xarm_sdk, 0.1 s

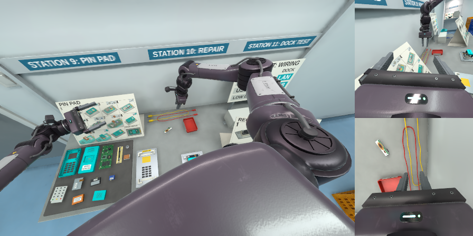R 573 -310 129, 12 14 -98, 94 -34 7, 31. L 622 123 276, 9 -99 -7, -96 -7 -28, 110. Base. Camera 119 -37 755, 48 -29 -83, -51 -86 0
right.set_servo_cartesian([572.8, -310.0, 129.1, 176.0, -10.1, 71.1])
right.set_gripper_position(236)
left.set_servo_cartesian([622.1, 122.9, 276.1, -103.9, -73.0, -161.5])
left.set_gripper_position(850)
base.move(0.0, 0.0, 0.0)

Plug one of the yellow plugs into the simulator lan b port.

right.set_servo_cartesian([572.1, -309.6, 129.5, 176.0, -10.1, 71.1])
left.set_servo_cartesian([621.6, 123.7, 276.4, -103.7, -72.9, -161.6])
base.move(19.5, 51.0, 0.0)
